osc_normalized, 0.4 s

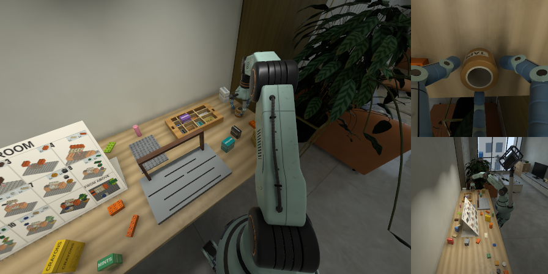R 471 -415 990, 0 0 -100, 84 -55 0, 63, tips 0 -39 147, 34 20 147, -35 20 147. Base. Head -36 49. Camera 35 164 1529, 53 -39 -75, -59 -80 0

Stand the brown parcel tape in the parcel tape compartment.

[0.000, 0.000, 0.000, 0.000, 0.000, 0.000, 0.49, 0.000, 0.060, 0.000, -0.047, -0.029, 0.000, 0.036, -0.016, 0.001, 0.000, 0.000, 0.000, 0.000, 0.000]
